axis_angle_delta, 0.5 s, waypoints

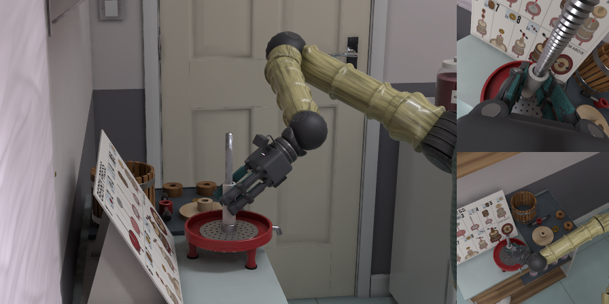R 668 -233 131, 82 -1 -57, -1 -100 0, 26. Camera 1324 1150 685, -41 -87 -28, -90 43 1

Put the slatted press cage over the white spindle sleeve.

position: 0.0 0.1 0.0; gripper: 5.4
